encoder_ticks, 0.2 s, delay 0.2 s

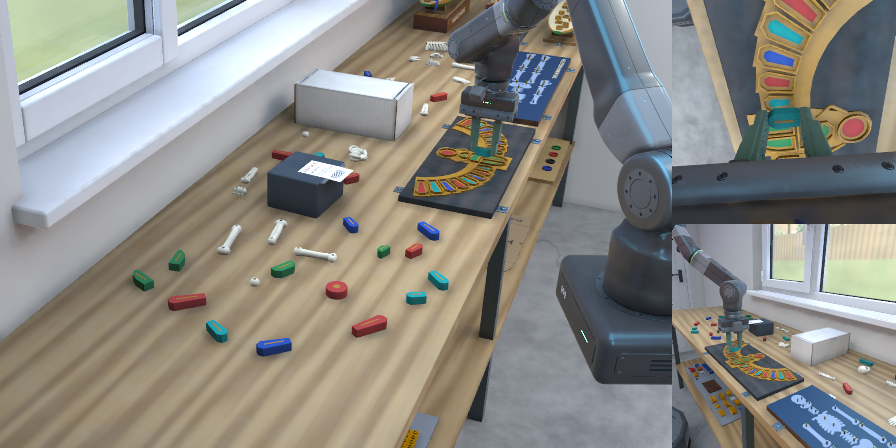R joints 68 55 70 0 56 -134, 219 -574 65, 0 1 -100, 91 -41 0, 31. Torso joints 427. Base. Camera 623 1234 833, -5 -88 -47, -100 4 3
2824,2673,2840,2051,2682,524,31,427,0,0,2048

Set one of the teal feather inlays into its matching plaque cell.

2825,2682,2842,2047,2666,526,23,427,0,0,2048
